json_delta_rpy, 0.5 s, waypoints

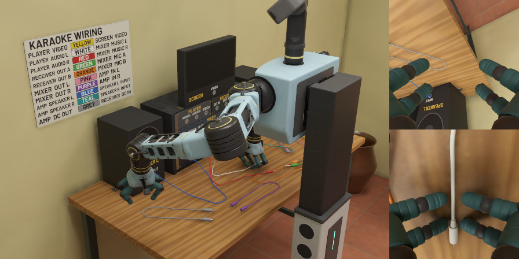R 329 -201 -7, 0 1 -100, 99 -14 0, 14, tips 19 -15 109, 19 16 109, -19 15 109, -19 -15 109. L 291 485 191, 27 -16 -95, 51 86 0, 57, tips 19 36 119, 19 -37 119, -19 -37 119, -19 36 119. Base. Camera -705 1323 1015, 61 -67 -41, -74 -67 -1

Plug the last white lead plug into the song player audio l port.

{"right": {"position": {"x": 0.0, "y": 0.0, "z": -6.0}, "rotation": {"roll": 0.1, "pitch": -0.1, "yaw": 0.0}, "grip": 0.00, "thumb": {"thumb_x": 0.0, "thumb_y": 9.1, "thumb_z": 0.0}, "index": {"index_x": 0.0, "index_y": -8.4, "index_z": 0.4}, "middle": {"middle_x": 0.0, "middle_y": -7.0, "middle_z": 0.2}, "ring": {"ring_x": 0.0, "ring_y": 6.9, "ring_z": 0.3}}, "left": {"position": {"x": 0.0, "y": -0.1, "z": 0.6}, "thumb": {"thumb_x": 0.0, "thumb_y": 0.4, "thumb_z": -0.3}, "index": {"index_x": 0.0, "index_y": -0.3, "index_z": 0.0}, "middle": {"middle_x": 0.0, "middle_y": -0.6, "middle_z": 0.5}, "ring": {"ring_x": 0.0, "ring_y": -0.3, "ring_z": 0.0}}}
